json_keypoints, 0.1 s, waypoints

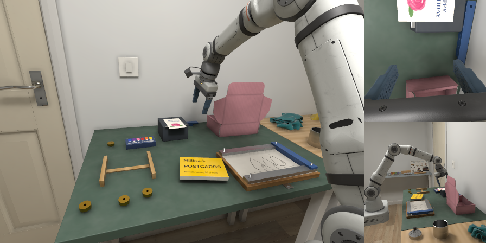R 692 -81 162, 29 2 -96, 96 -1 29, 84. Camera 28 328 376, 84 -41 -35, -43 -90 4
{"arm": {"points": [657.2, -83.6, 276.8, 642.7, -80.4, 146.9, 742.0, -81.7, 177.3]}}

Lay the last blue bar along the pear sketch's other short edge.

{"arm": {"points": [709.5, -90.2, 266.2, 694.6, -88.2, 136.4, 794.0, -89.1, 166.4]}}
